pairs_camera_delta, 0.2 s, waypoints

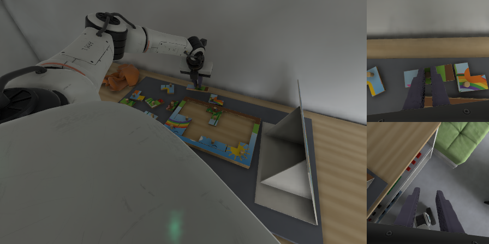R 393 280 101, 25 64 73, 10 73 -68, 34. L 71 -186 845, 13 27 95, 96 20 -19, 12. Base. Head 55 47. Camera 569, 0 -68 -73

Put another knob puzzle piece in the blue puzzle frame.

L: position x=-12 y=+12 z=-19 rotation rx=+0.0 ry=-11.0 rz=-11.7 grip=-12 | base forward=+0 left=+0 turn_left=+0.0
